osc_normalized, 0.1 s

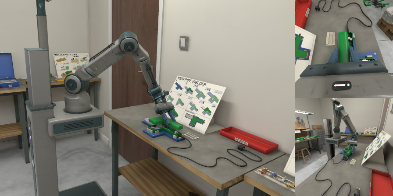R 487 -346 68, 3 -75 -66, -100 -5 1, 35. Base. Camera -381 -1398 575, 53 80 -26, 84 -54 4

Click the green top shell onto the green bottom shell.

[-0.028, -0.034, -0.002, 0.000, 0.000, -0.014, 0.61, 0.000, 0.000, 0.000]
